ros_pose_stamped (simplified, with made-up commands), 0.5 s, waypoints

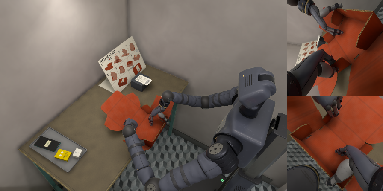R 474 -12 862, -43 9 -90, 87 32 -38, 96, tips 14 -10 123, 21 104 125, 5 105 126, -12 106 122, -28 104 102. L 609 161 886, 50 1 -87, -2 100 0, 0, tips 15 -44 123, 20 -56 125, 5 -56 126, -12 -50 122, -28 -52 109. Base. Camera 135 765 2019, 36 -59 -73, -84 -54 2
right_pose: {position: {x: 0.4739, y: -0.0116, z: 0.8621}, orientation: {x: -0.576, y: -0.786, z: 0.093, w: 0.204}}
right_gripper: {position: 0.0960}
right_thumb: {thumb_x: 0.0138, thumb_y: -0.0095, thumb_z: 0.1225}
right_index: {index_x: 0.0212, index_y: 0.1037, index_z: 0.1249}
right_middle: {middle_x: 0.0048, middle_y: 0.1050, middle_z: 0.1255}
right_ring: {ring_x: -0.0119, ring_y: 0.1059, ring_z: 0.1216}
right_little: {little_x: -0.0280, little_y: 0.1045, little_z: 0.1020}
left_pose: {position: {x: 0.6085, y: 0.1605, z: 0.8862}, orientation: {x: -0.009, y: 0.966, z: 0.004, w: 0.259}}
left_gripper: {position: 0.0000}
left_thumb: {thumb_x: 0.0146, thumb_y: -0.0443, thumb_z: 0.1234}
left_index: {index_x: 0.0202, index_y: -0.0556, index_z: 0.1254}
left_middle: {middle_x: 0.0051, middle_y: -0.0559, middle_z: 0.1258}
left_ring: {ring_x: -0.0124, ring_y: -0.0502, ring_z: 0.1219}
left_little: {little_x: -0.0278, little_y: -0.0521, little_z: 0.1092}
base: {forward: 0.0000, left: 0.0000, turn_left: 0.000}

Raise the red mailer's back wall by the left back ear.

right_pose: {position: {x: 0.4716, y: -0.0155, z: 0.8501}, orientation: {x: -0.575, y: -0.781, z: 0.105, w: 0.219}}
right_thumb: {thumb_x: 0.0148, thumb_y: -0.0076, thumb_z: 0.1225}
right_index: {index_x: 0.0213, index_y: 0.1056, index_z: 0.1242}
right_middle: {middle_x: 0.0018, middle_y: 0.1122, middle_z: 0.1244}
right_ring: {ring_x: -0.0139, ring_y: 0.1080, ring_z: 0.1216}
right_little: {little_x: -0.0277, little_y: 0.1045, little_z: 0.1018}
left_pose: {position: {x: 0.5836, y: 0.1624, z: 0.8862}, orientation: {x: -0.005, y: 0.900, z: 0.005, w: 0.436}}
left_thumb: {thumb_x: 0.0205, thumb_y: -0.0805, thumb_z: 0.1007}
left_index: {index_x: 0.0196, index_y: -0.0314, index_z: 0.1135}
left_middle: {middle_x: 0.0050, middle_y: -0.0420, middle_z: 0.1185}
left_ring: {ring_x: -0.0124, ring_y: -0.0507, ring_z: 0.1219}
base: {forward: -0.0002, left: 0.0000, turn_left: -0.001}
